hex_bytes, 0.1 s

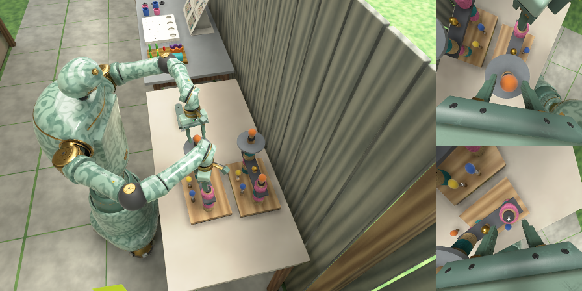R -50 1058 640, 0 100 -1, -13 -1 -99, 52. L -93 976 813, 9 96 -25, -93 0 -36, 52. Base. Camera 1309, 0 79 62, 100 0 0

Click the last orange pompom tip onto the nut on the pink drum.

6FA8097F08078627EF7EA7E17CE753800800800864800800800
